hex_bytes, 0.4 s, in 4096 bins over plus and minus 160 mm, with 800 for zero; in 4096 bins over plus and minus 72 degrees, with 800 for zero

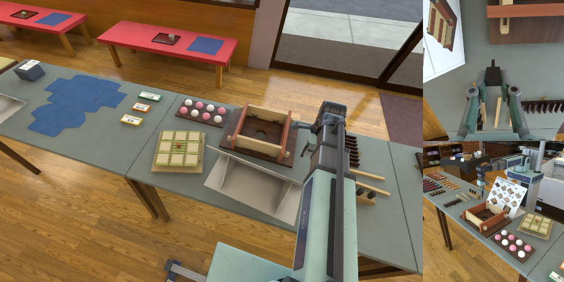R 418 728 507, 1 100 -1, 33 0 94, 21. Base. Camera 886, 0 79 61, 100 0 0

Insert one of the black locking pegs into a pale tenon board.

9EB8BB882800800800FFF800800800
